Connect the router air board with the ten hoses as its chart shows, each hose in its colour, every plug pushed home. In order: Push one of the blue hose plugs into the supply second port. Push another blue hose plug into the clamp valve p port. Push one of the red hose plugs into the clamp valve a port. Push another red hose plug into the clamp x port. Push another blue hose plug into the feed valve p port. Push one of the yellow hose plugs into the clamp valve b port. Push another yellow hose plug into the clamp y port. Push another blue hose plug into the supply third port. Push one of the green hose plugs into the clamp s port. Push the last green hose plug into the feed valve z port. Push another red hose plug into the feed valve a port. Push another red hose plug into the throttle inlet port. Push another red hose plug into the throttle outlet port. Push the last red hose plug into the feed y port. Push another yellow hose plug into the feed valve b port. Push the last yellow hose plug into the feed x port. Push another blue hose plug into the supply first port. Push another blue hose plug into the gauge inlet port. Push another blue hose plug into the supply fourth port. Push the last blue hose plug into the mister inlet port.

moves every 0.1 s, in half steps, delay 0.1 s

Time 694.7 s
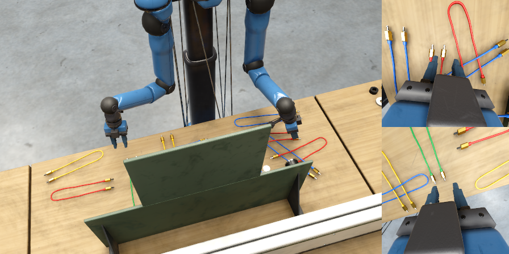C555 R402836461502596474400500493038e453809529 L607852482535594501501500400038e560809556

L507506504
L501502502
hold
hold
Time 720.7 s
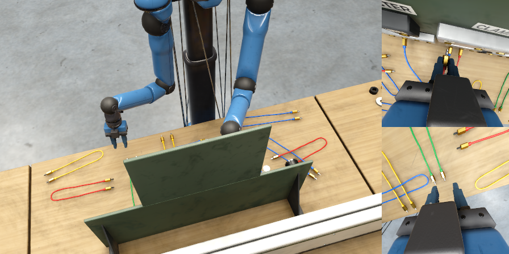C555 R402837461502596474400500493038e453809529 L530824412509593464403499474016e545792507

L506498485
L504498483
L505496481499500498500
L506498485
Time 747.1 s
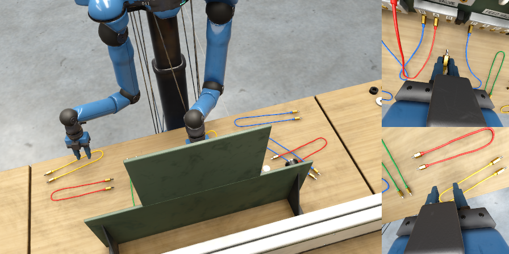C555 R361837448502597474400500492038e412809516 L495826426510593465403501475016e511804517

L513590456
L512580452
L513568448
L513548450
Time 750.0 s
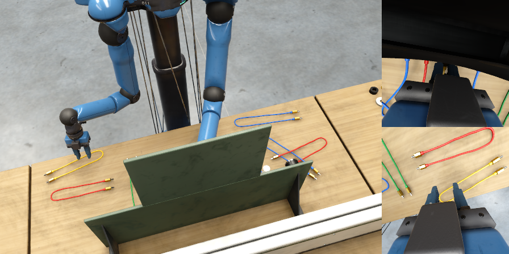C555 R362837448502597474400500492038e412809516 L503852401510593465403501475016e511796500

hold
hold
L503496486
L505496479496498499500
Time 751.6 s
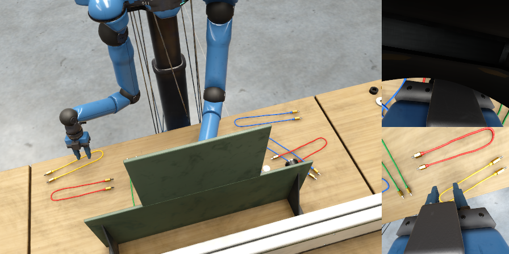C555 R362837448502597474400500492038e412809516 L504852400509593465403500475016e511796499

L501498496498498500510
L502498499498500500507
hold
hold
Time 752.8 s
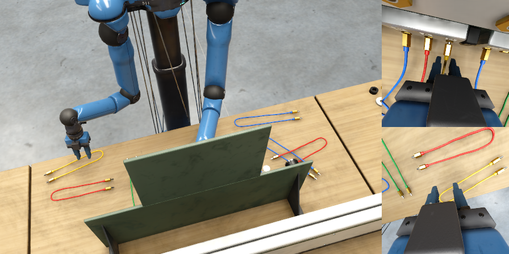C555 R362837448502597474400500492038e412809516 L502854407509593465403500475023e511799506

hold
hold
hold
hold
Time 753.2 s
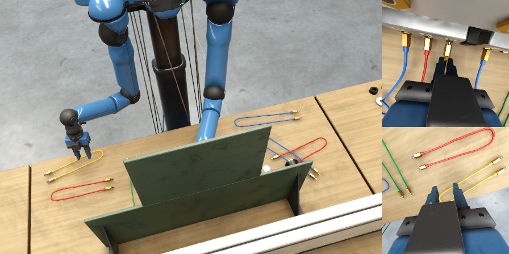C555 R362837448502597474400500492038e412809516 L502854406509593465403500475009e511799505

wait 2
L501496494498500500500
L503494488
L505492481496500499500
L506492475494500499500
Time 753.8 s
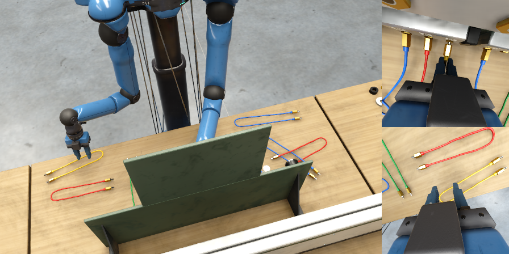C555 R362837448502597474400500492038e412809516 L502854406509594466403500475009e511799505

L508494469492500498500
L508496467
L508496467
L507496473
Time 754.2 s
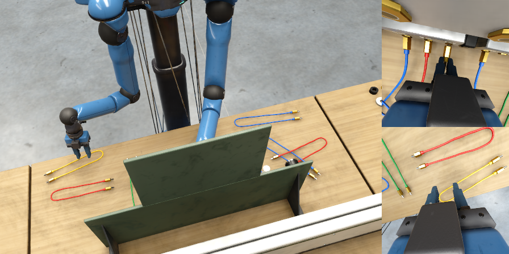C555 R361837449502597474400500492038e412809516 L502853405510593464403500475009e511798503

L507494473494498500500
L506494475
L504496483494500499500
L502498490498500500500
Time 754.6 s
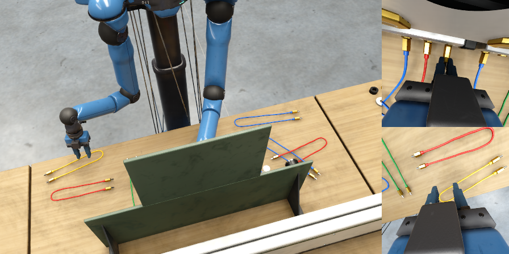C555 R361837449502597474400500492038e412809516 L502854404509593465403500475009e511798503

L502498492
hold
hold
L500498498
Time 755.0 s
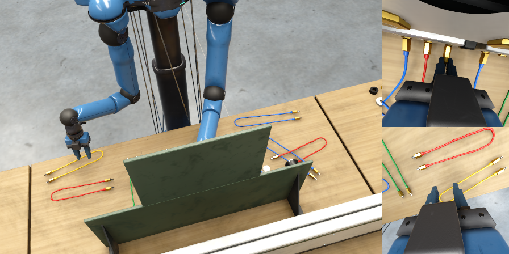C555 R362837448502597474400500492038e412809516 L502854404509594466403500475009e511798503

L499498504500498500500
hold
L500498506500500500500
hold
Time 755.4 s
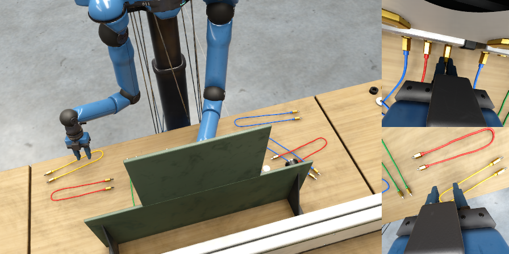C555 R362837447502597475400500492038e412809516 L502853404509594466403500474009e511798503

hold
hold
hold
L500498500
L501498496500500500518
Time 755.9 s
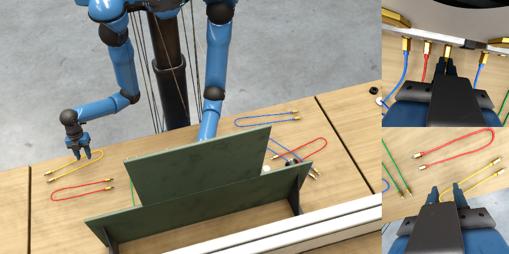C555 R362837447502597474400500492038e412809516 L502853404509593465403500475009e511798504

hold
hold
hold
hold
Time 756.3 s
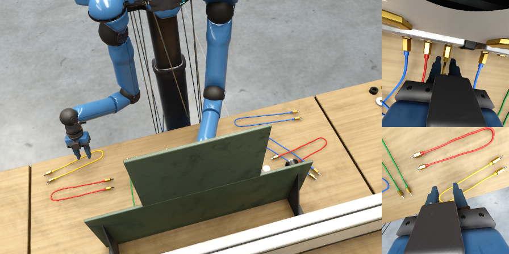C555 R362837448502597474400500492038e412809516 L503853404509593465403500475027e511798503

L499492504
L497482512
L494464523
L493446533
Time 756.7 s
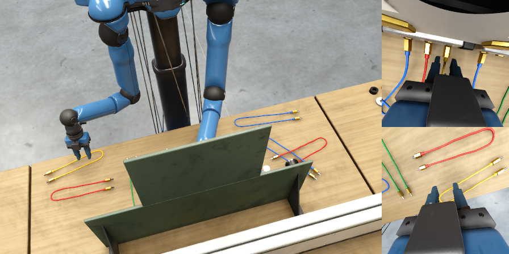C555 R362837448502597474400500492038e412809516 L502851405509593465403500475027e511798504

L490426539
L489414543
L489406543
L487406544502504499511
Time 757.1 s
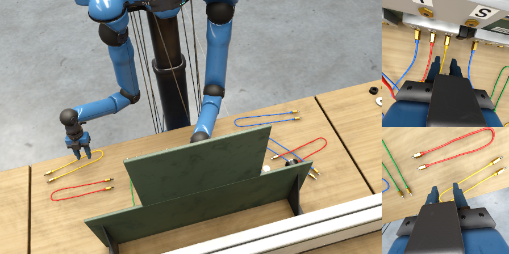C555 R362837448502597474400500492038e412809516 L500836413509593465403500475027e511801509

L483424543505522497500
L477448542507540496500
L471476540508558494500
L470494538508572492500
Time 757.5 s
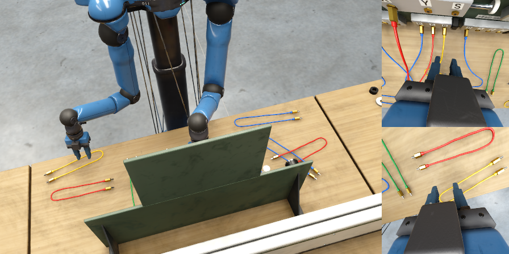C555 R362837448502597474400500492038e412809516 L496819422505594466400502490032e510802511

L468500537508580492500
L466500537506582493500
L466502537501582496500
L466502537499580498500
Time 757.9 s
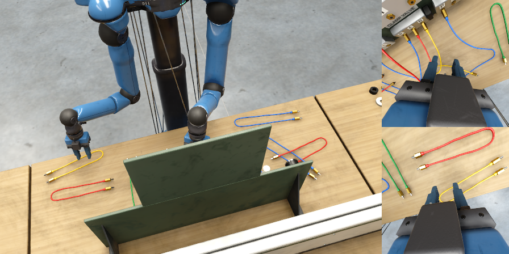C555 R362837448502597474400500492038e412809516 L489819431492596472412507547038e511803514

L465502539496580499500
L465504541494578499500
L463520546496574499500
L458538551500568500500
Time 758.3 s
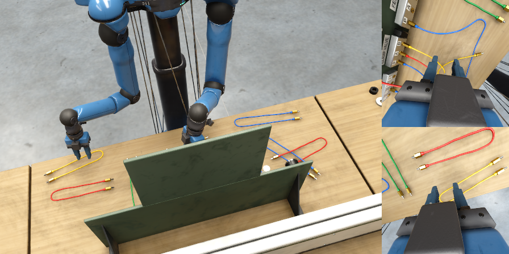C555 R362837448502597474400500492038e412809516 L481819439478595478455510589038e512804518

L454558558504562499500
L451574564509558498500
L450580568512556501500
L450580568511556505500
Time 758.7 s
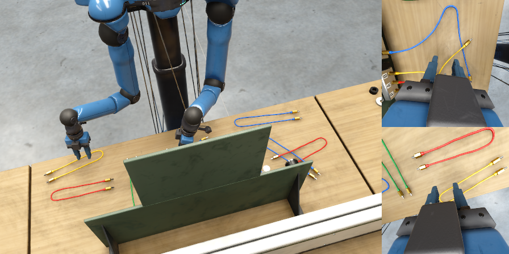C555 R362837448502597474400500492038e412809516 L471832452472596494503507600038e512806525

L452578566511554507500
L456570559509548506500
L468552543507536506500
L480530528505522505500
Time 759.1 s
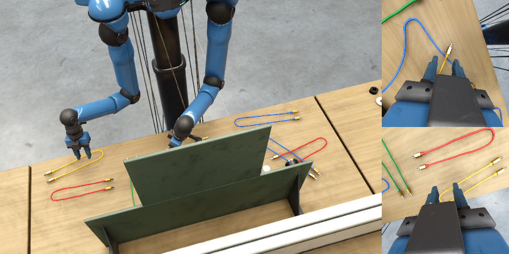C555 R362837448502597474400500492038e412809516 L461849466470594514542500591038e511807529

L491514512501510504500
L497506505
hold
hold
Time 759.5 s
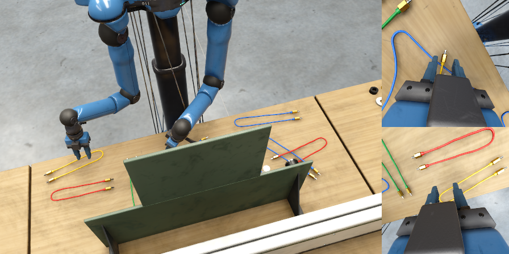C555 R362837448502597474400500492038e412809516 L458854470469593519552500586038e511807530

hold
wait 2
L498504500500502500488
L496510501500504500500
L495518503500504498500
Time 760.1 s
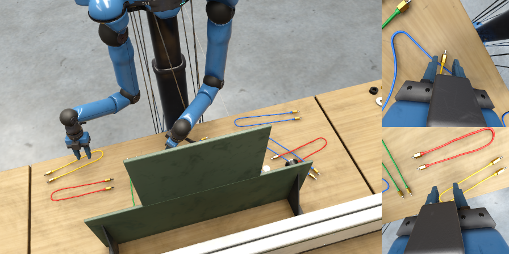C555 R362837448502597474400500492038e412809516 L457854470469593519552500585038e511807530

L495524505500504498500
L493524504500506500500
L495526503
L498526501
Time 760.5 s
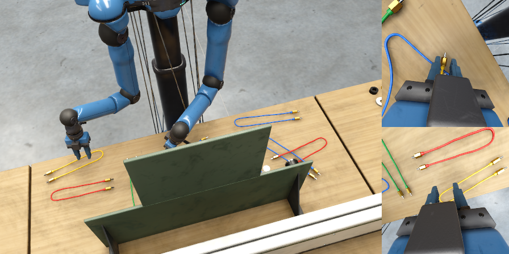C555 R362837448502597474400500492038e412809516 L456859471470593520556500583026e511807529

L500526502
L500522500
L502516499
L510508494
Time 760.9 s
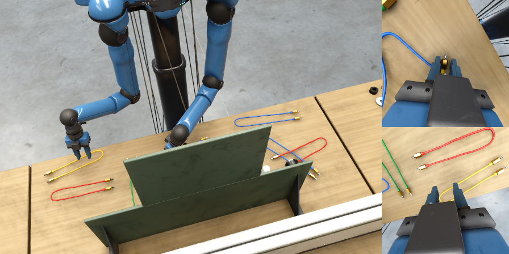C555 R362837448502597474400500492038e412809516 L456865471470593520556500583026e511807529

L517502490
L513502491
hold
L502502500
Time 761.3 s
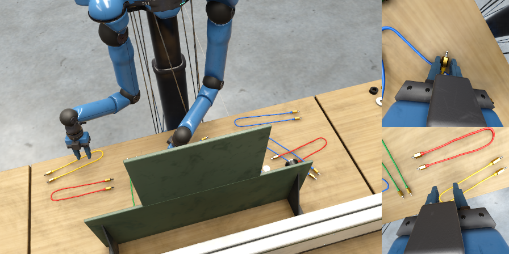C555 R362837448502597474400500492038e412809516 L458865469470593520556500583026e511807529

L500502500500502500474
L500502500
hold
hold
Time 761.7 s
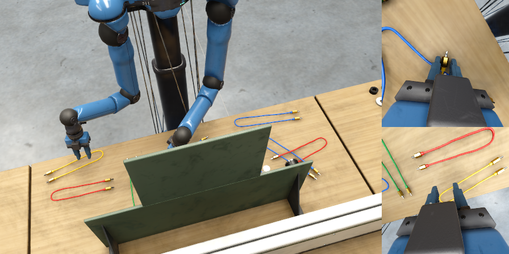C555 R362837448502597474400500492038e412809516 L458866469470593520556500583019e511807529

hold
hold
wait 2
L500490500
L500474498
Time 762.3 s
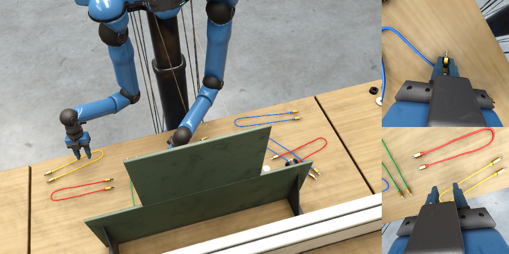C555 R362837448502597474400500492038e412809516 L458866469470593521556500583016e511807529

L506450493499490498500
L512428485497476495500
L523414473494458492500
L534406465492444492500
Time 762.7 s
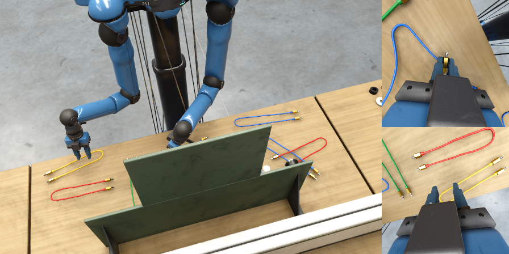C555 R362837448502597474400500492038e412809516 L460853466470594515545500589016e511807529

L539400460489434493500
L540400457489430495500
L542404455490428499500
L543414453491428502500
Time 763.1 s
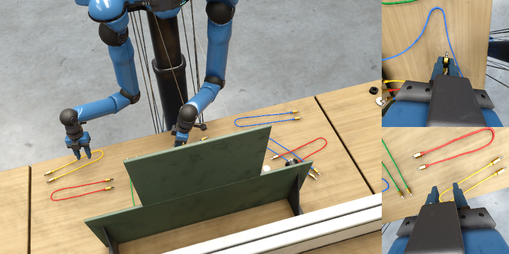C555 R362837448502597474400500492038e412809516 L470829456473596489490508599016e513807529

L547442452498426501500
L554470452502422500500
L556488450504420501500
L558500451504420501500
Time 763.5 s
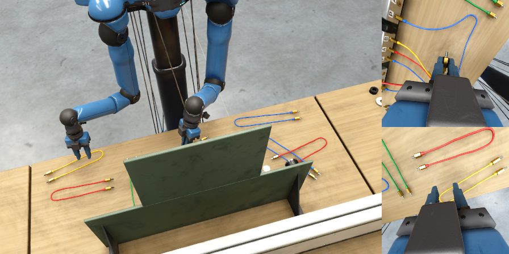C555 R362837448502597474400500492038e412809516 L480820447481595477442508581016e512806526

L559504449501420502500
L559502449499418504500
L558502451495418505500
L558502451493420504500
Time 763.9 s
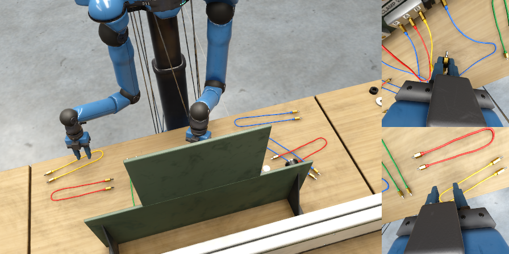C555 R362837448502597474400500492038e412809516 L493821436495595470405505532016e513805521

L554502450492428506500
L551504445490438506500
L542504434493458504500
L531506427495478503500
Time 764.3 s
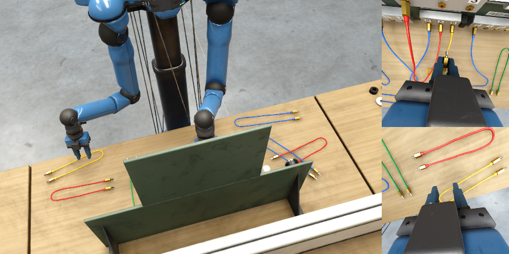C555 R362837448502597474400500492038e412809516 L505822424508593465402501481016e513804516

L521506433498490501500
L514506446
L507504467
L504500485
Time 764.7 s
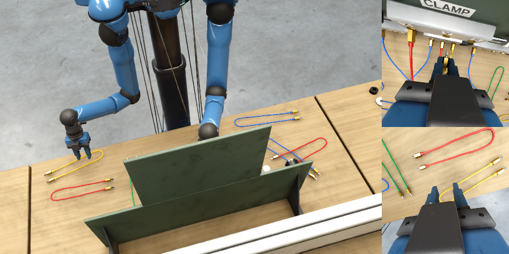C555 R362837448502597474400500492038e412809516 L509824409509593464403500474016e513799504

L501498494
L500500498
hold
hold
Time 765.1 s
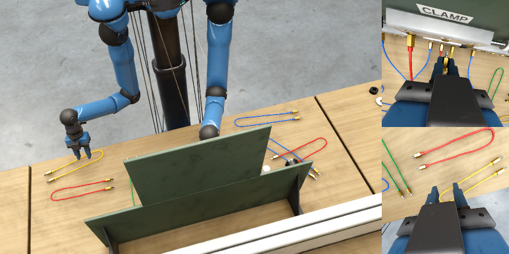C555 R362837448502597474400500492038e412809516 L509824409509593464403500475016e514798503

hold
hold
hold
hold
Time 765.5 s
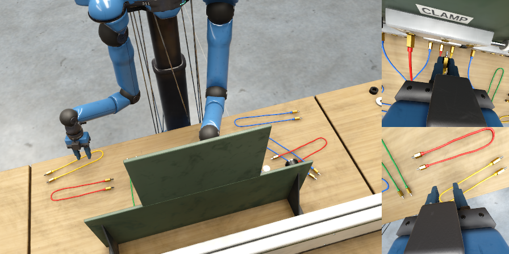C555 R362837448502597474400500492038e412809516 L509824408509593464403500475016e514798503

hold
hold
hold
hold
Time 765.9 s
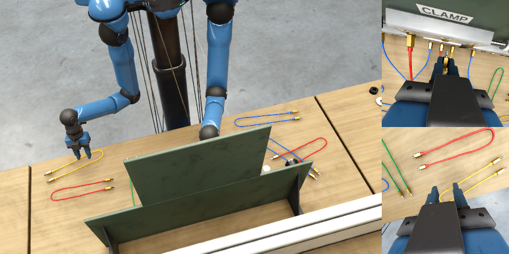C555 R362837448502597474400500492038e412809516 L509824408509593464403500475016e514798503

hold
L507500496
L515500489
L514498485
L512498485
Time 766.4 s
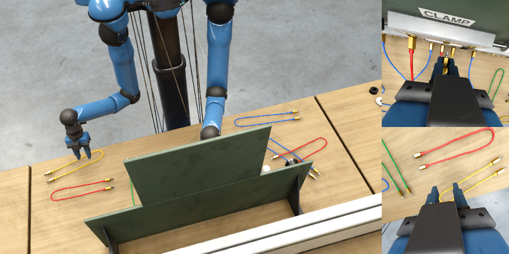C555 R362837448502597474400500492038e412809516 L511824407509593464403500475016e514798502

L508498485
L506498485
L504498483498500500500
L504498483
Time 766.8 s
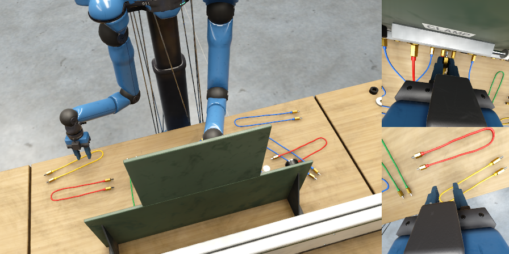C555 R362837448502597474400500492038e412809516 L513824404509593464403500475016e515796500

L503498486
L503498488
hold
hold
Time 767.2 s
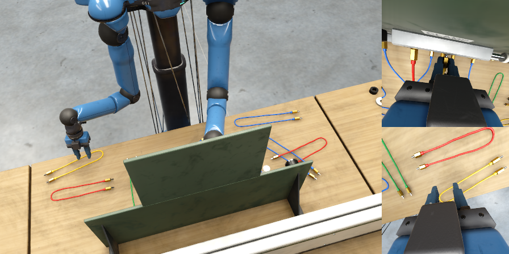C555 R362837448502597474400500492038e412809516 L513824402509593464403500475016e515795498

L503496486496500499500
L505496479494500499500
L506494475
L507494471
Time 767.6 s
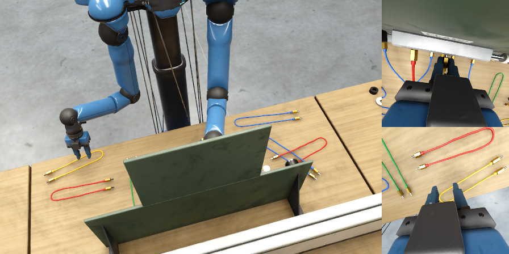C555 R362837448502597474400500492038e412809516 L514824402509593464403500475016e515795497

L508494467492500498500
L508494467
L508494467
hold
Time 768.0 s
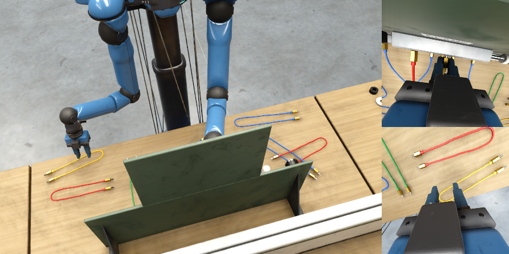C555 R361836449502597474400500492038e412809516 L514824401509593465403500475016e515794496

L505496481496500501500
L501498494496500499500
L501498496496500499500
hold
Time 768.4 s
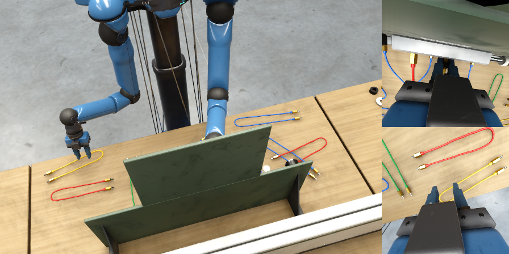C555 R362837448502597474400500492038e412809516 L514824400509593464403500475016e515794496

hold
L500498500500500500500
L499500504
hold
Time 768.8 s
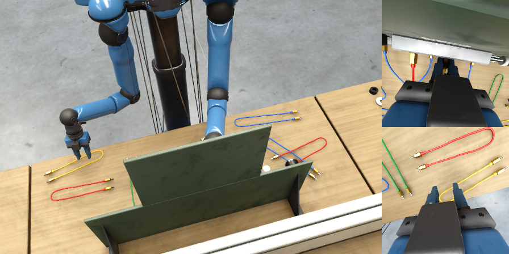C555 R362837448502597474400500492038e412809516 L514824400509593464403500475016e515795497

L499500506502500500500
hold
hold
hold
L500500500
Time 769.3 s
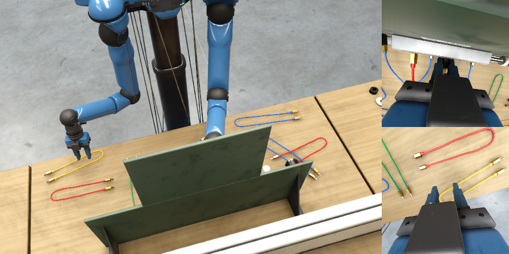C555 R362837447502597474400500492038e412809516 L514824400509593464403500475016e515795497

L501500496500500500511
hold
hold
hold
